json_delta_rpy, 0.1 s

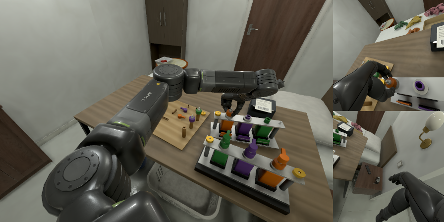R 365 -336 1190, 0 0 -100, 100 0 0, 96, tips 15 -12 123, 21 106 124, 4 106 125, -13 107 122, -28 104 102. L 589 310 986, -2 1 -100, -35 -94 0, 25, tips 15 -27 124, 24 -68 125, 6 -67 125, -10 -43 56, -22 -42 51. Base. Head 54 37. Camera 62 69 1398, 44 65 -62, 81 -59 -3

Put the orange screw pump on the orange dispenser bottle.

{"left": {"position": {"x": 0.3, "y": 0.5, "z": 0.1}, "rotation": {"roll": -0.3, "pitch": -0.2, "yaw": -4.4}, "grip": 0.11, "thumb": {"thumb_x": 0.0, "thumb_y": 1.4, "thumb_z": 0.4}}}
